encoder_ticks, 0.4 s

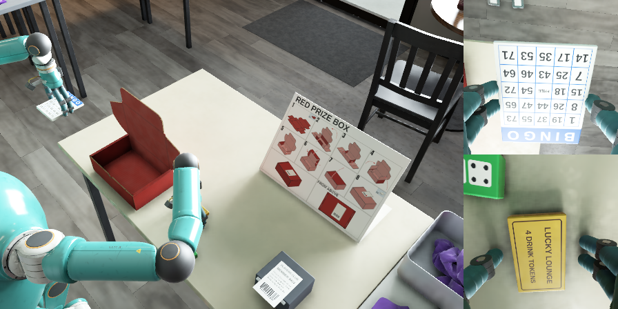R joints 111 83 -72 107 98 -88 -40, 516 -273 816, 1 1 -100, 0 100 1, 85, tips 0 -52 145, 12 51 146, -12 51 147. L joints 129 97 -66 114 116 -107 -36, 426 310 973, 0 1 -100, -3 100 1, 94, tips 0 58 146, 12 -53 147, -12 -52 147. Torso joints 307. Base. Camera 37 -922 1913, 50 49 -72, 71 -70 2
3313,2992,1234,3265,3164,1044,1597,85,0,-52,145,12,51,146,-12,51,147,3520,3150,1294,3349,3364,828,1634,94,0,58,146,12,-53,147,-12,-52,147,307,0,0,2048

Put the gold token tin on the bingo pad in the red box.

3312,2989,1231,3265,3159,1043,1599,62,0,-40,145,12,38,146,-12,39,147,3521,3148,1294,3347,3364,827,1635,79,0,26,144,12,-27,145,-12,-26,145,307,0,0,2048
